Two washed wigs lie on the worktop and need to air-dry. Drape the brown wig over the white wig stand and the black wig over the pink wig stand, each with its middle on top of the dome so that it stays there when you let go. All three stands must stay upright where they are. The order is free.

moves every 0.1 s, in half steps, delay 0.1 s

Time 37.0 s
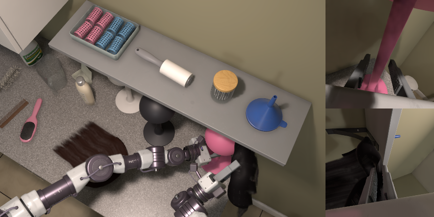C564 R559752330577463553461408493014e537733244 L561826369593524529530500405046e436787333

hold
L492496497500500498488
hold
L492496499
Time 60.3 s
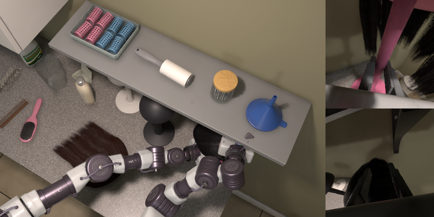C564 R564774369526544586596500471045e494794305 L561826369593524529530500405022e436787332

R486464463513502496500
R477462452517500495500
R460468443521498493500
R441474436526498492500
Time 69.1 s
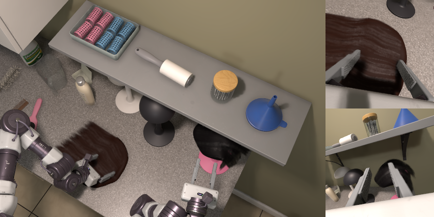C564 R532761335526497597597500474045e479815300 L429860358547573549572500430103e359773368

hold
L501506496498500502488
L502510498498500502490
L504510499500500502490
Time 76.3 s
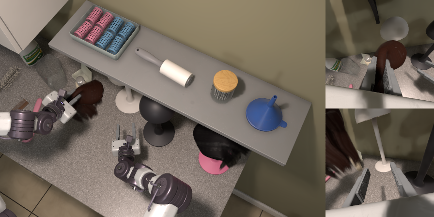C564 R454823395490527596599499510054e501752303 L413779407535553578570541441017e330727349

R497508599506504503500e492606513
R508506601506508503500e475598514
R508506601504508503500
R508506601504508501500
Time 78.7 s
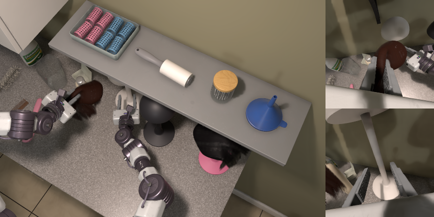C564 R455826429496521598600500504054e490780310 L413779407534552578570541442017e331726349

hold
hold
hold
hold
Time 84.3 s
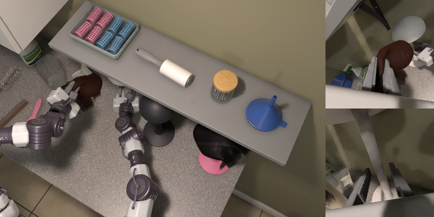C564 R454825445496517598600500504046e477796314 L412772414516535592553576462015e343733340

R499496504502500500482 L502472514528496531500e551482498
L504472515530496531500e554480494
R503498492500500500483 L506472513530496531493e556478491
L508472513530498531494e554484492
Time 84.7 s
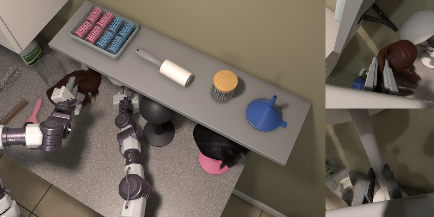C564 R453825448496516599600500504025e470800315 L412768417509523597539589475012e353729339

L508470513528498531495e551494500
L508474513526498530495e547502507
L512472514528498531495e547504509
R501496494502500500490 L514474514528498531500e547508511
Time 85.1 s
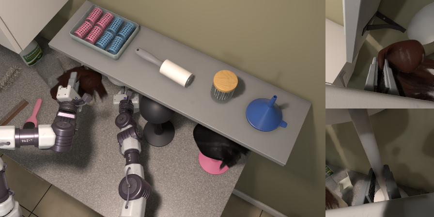C564 R453825448496516599600500504022e470800315 L414762421504505600519598494010e362726337

R501496492 L516472513528498531500e543510511
L516472513528500531500e539510512
L515474510526500528500
R501498494500500500500 L509480506519500519500
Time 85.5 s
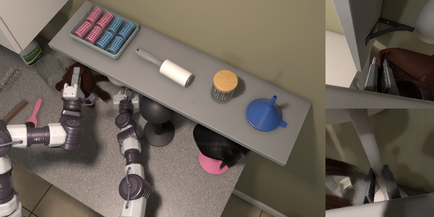C564 R453825448496516599600500504022e470800315 L417758425505489599499599511010e369727338

hold
hold
hold
hold
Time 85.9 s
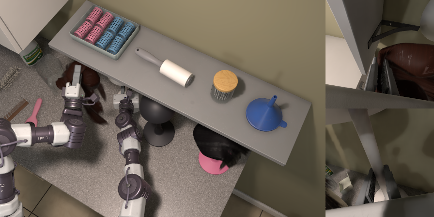C564 R453825448496516599600500504022e469800315 L417756425505483598493598517010e372728339

hold
L503498494
hold
hold
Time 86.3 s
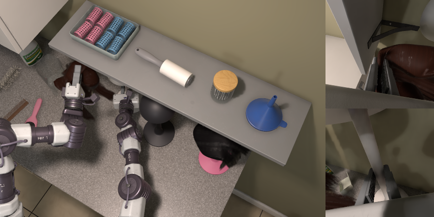C564 R453825448496516599600500504022e469800315 L418756425505484598493598517010e372728339

L501498494
hold
hold
hold
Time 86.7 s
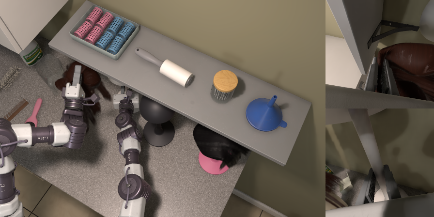C564 R453825448496516599600500504022e469800315 L418756425505484599493598517010e372728339

hold
hold
hold
hold
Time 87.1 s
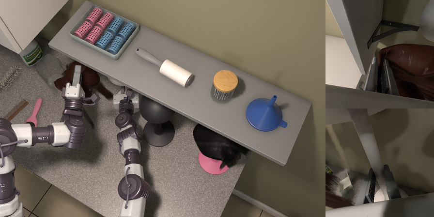C564 R453825448496516599600500504022e469800315 L418756425505484599493598517010e372728339

hold
hold
hold
hold
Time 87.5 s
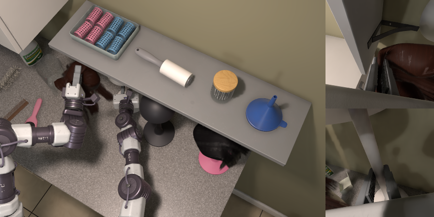C564 R453825448496516599600500504022e469800315 L418756425505484599493598517010e372728339

hold
hold
hold
hold
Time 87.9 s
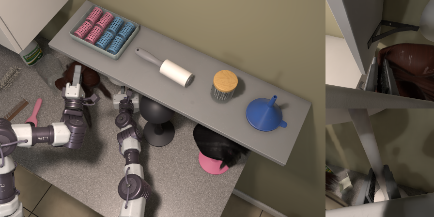C564 R453825448496516599600500504022e469800315 L418756425505484599493598517010e372728339

hold
hold
hold
hold
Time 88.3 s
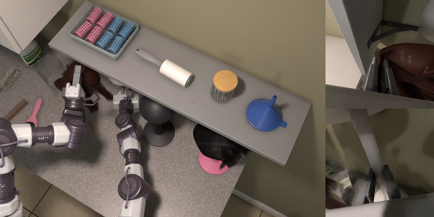C564 R453825448496516599600500504022e469800315 L418756425505484599493598517010e372728339

hold
hold
hold
hold
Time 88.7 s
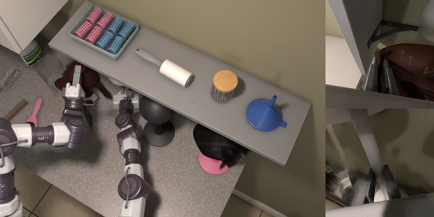C564 R453825448496516599600500504022e469800315 L418756425505484599493598517010e372728339

hold
hold
hold
hold
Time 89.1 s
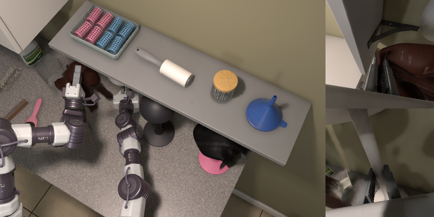C564 R453825448496516599600500504022e469800315 L418756425505484599493598517010e372728339

hold
hold
hold
hold
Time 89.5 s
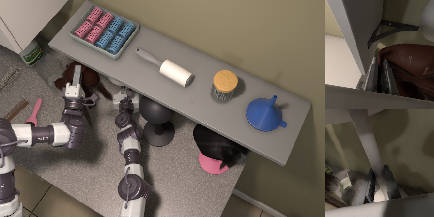C564 R453825448496516599600500504022e469800315 L418756425505484599493598517010e372728339

hold
hold
hold
hold
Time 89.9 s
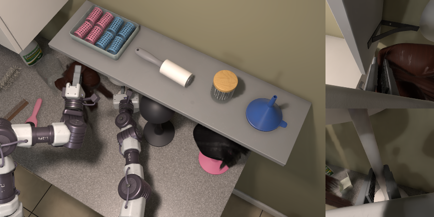C564 R453825448496516599600500504022e469800315 L418756425505484599493598517010e372728339

hold
hold
hold
hold
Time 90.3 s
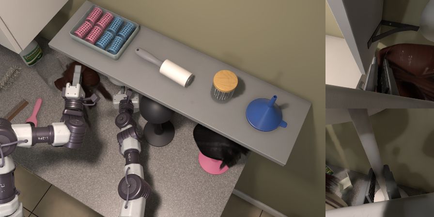C564 R453825448496516599600500504022e469800315 L418756425505484599493598517010e372728339

hold
hold
hold
hold
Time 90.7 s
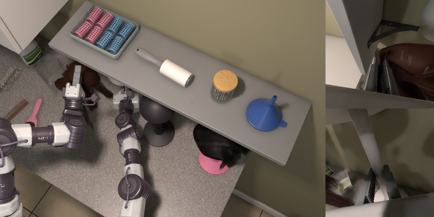C564 R453825448496516599600500504022e469800315 L418756425505484599493598517010e372728339

hold
hold
hold
hold
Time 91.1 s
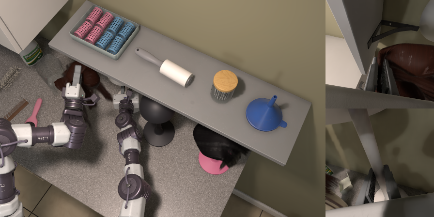C564 R453825448496516599600500504022e469800315 L418756425505484599493598517010e372728339

hold
hold
hold
hold
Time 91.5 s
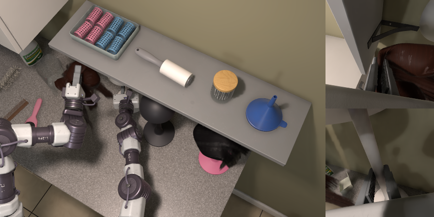C564 R453825448496516599600500504022e469800315 L418756425505484599493598517010e372728339

hold
hold
hold
hold
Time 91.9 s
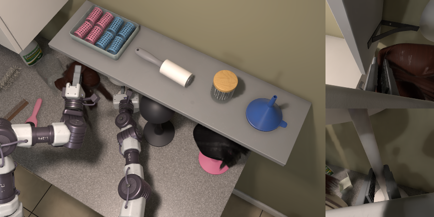C564 R453825448496516599600500504022e469800315 L418756425505484599493598517010e372728339

hold
hold
hold
hold
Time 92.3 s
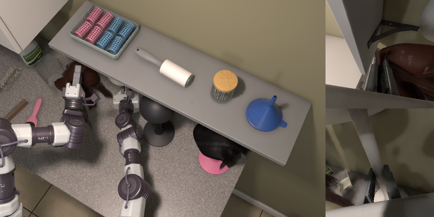C564 R453825448496516599600500504022e469800315 L418756425505484599493598517010e372728339

hold
hold
hold
hold
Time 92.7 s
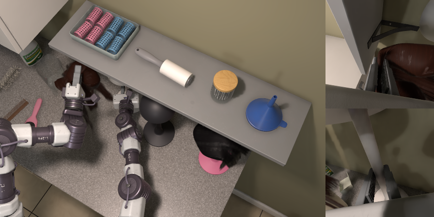C564 R453825448496516599600500504022e469800315 L418756425505484599493598517010e372728339

hold
hold
hold
hold
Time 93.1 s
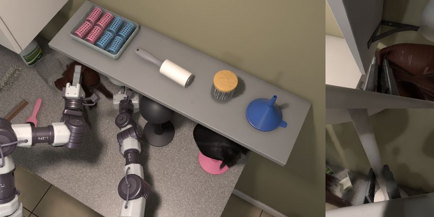C564 R453825448496516599600500504022e469800315 L418756425505484599493598517010e372728339

hold
hold
hold
hold
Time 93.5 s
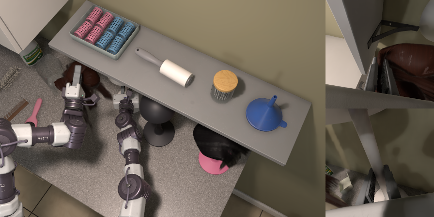C564 R453825448496516599600500504022e469800315 L418756425505484599493598517010e372728339

hold
hold
hold
hold
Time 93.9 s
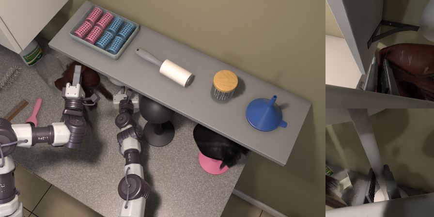C564 R453825448496516599600500504022e469800315 L418756425505484599493598517010e372728339

hold
hold
hold
hold
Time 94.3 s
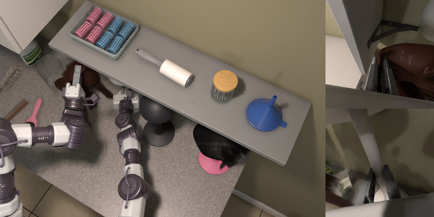C564 R453825448496516599600500504022e469800315 L418756425505484599493598517010e372728339

hold
L502500500498500486500
L501504506492502470500
L503506509490502462500
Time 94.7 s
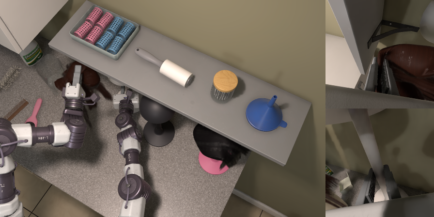C564 R453825448496516599600500504022e469800315 L418757426504484599498599516010e372728339

L503506509490502460500
L505506509488502458500
R501496492 L505506509488504458500e486512512
L505506509488504458500e484510510
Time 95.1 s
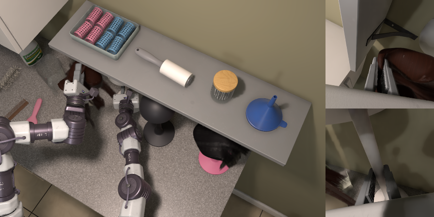C564 R453825448496516599600500504022e469800315 L418758428502491600525597508010e370730342

L505504509490504458500
L505506509488502458500
L505506509488502458500
L505506509488502460500
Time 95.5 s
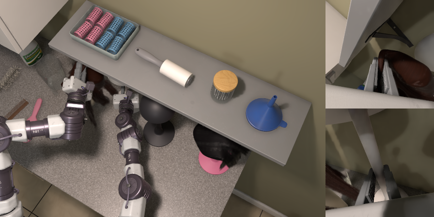C564 R453825448496516599600500504022e470800315 L419760431502498600550587501010e367732343

L505506509488502460500
L505506507490504460500
L505506507490504458500e484514512
L505504509490502458500
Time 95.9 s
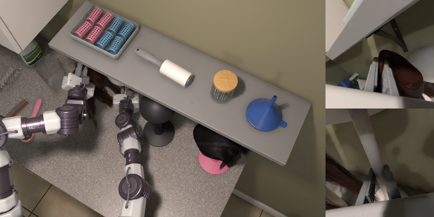C564 R453825448496516599600500504022e470800315 L420762434504504600571570494010e363734346

L507504509488502458500e481524519
L507506507488502460500e475538529
L505506507488502458500
L505504509490502458500
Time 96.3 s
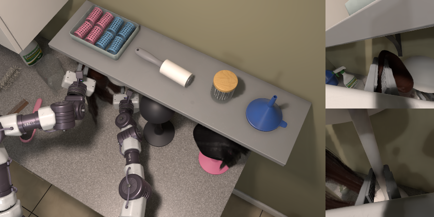C564 R454825448496516599600500504022e470800315 L421763436507510599587548489010e359738348

L507502509490504458500
L507502507490504460500
L507504507488504458500
L507504507488502458500
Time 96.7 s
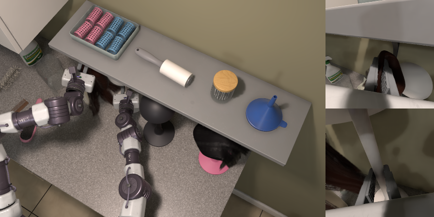C564 R453825448496516599600500504022e470800315 L421764439512515598596523485010e355743351

L507502507490502460500e488520510
L506502503494502475500
hold
hold
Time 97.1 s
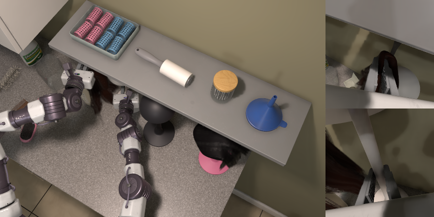C564 R453825448496516599600500504022e470800315 L422766441516517597599501483010e352746353

L501496494500500498500
hold
hold
hold
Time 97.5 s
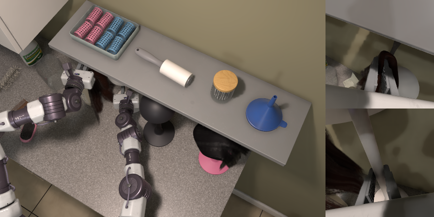C564 R454825448496516599600500504022e470800315 L422766441517517597599500483010e351746353

hold
hold
hold
hold
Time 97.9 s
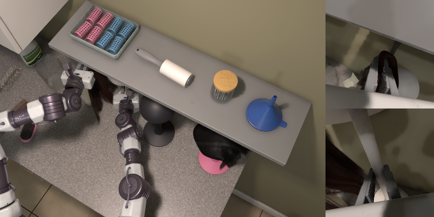C564 R453825448496516599600500504022e470800315 L422766441517517597599500483010e351746353

hold
hold
hold
hold
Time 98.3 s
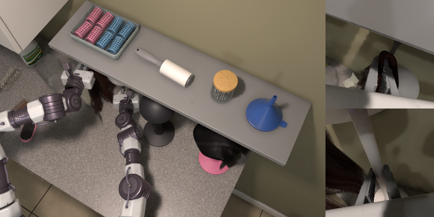C564 R453825448496516599600500504022e470800315 L422766441517517597599500483010e351746353

hold
hold
hold
hold
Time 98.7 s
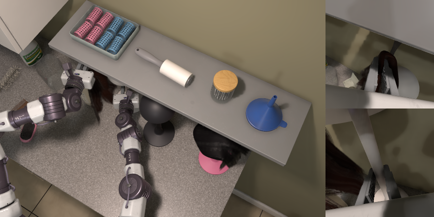C564 R453825448496516599600500504022e470800315 L422766441517517597599500483010e351746353

hold
hold
hold
hold
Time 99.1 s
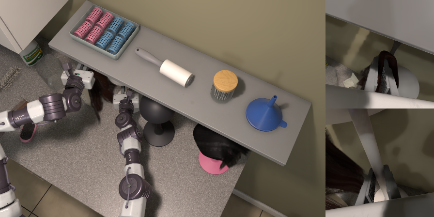C564 R453825448496516599600500504022e470800315 L422766441517517597599500483010e351746353

hold
hold
hold
hold
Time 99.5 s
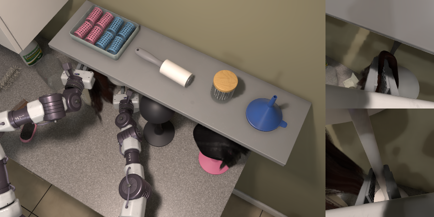C564 R453825448496516599600500504022e470800315 L422766441517517597599500483010e351746353

hold
hold
hold
hold
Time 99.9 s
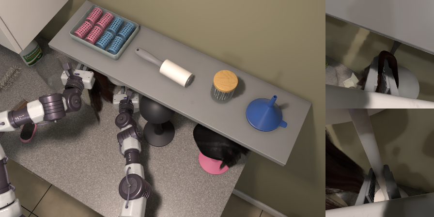C564 R453825448496516599600500504022e470800315 L422766441517517597599500483010e351746353

hold
hold
hold
L521498495498502500500
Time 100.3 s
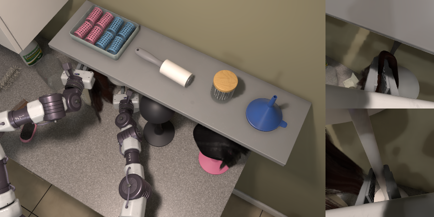C564 R453825448496516599600500504022e470800315 L422766441517517597599500483010e351746353

L541500496498504500500
L555502497498506500500
L557502497498508500500
L553502496498508500500
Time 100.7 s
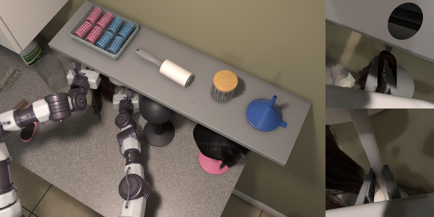C564 R454825448496516599600500504022e470800315 L429766441519519596598500480010e356746354

L553500496498508498500e536502506
L553502498498508500500
L553502498498510500500
L555502497496510499500
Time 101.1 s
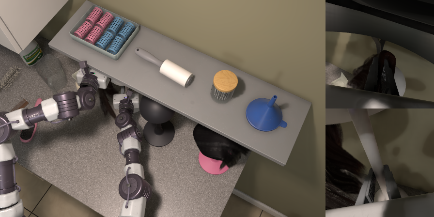C564 R453825448496516599600500504022e470800315 L439767442524520595597500476010e362746354

L553502496498510500500
L554504494498510500500
L550504494498510500500
L548502491496510499500e534504501
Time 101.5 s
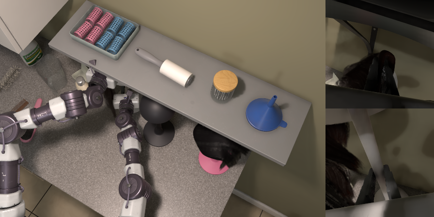C564 R454825448496516599600500504022e470800315 L449768442529522593595500470010e368747355

L548506491496512501500e532504501
L548506491498512502500
L544510491498512500500
L542510490498512500500
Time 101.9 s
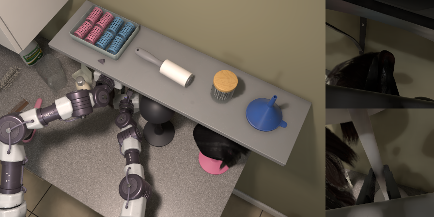C564 R454825448496516599600500504022e470800315 L458769441535524591593500464010e373747355

L538510490496512499500
L536512491496512501500
L534514489496512501500
L532516489496512501500
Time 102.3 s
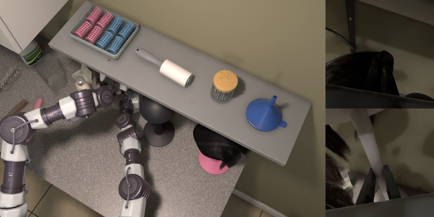C564 R454825448496516599600500504022e470800315 L464771440540526588591500459010e376749355

L528514488496512501500
L519510493
hold
L503502496500502500500
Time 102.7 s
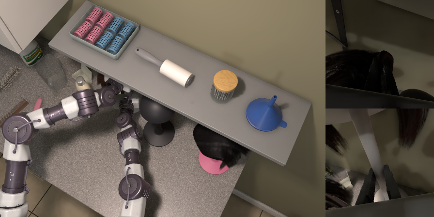C564 R453825448496516599600500504022e469800315 L469774439545529584588500453010e378750356

L498502498
hold
L498502498
hold
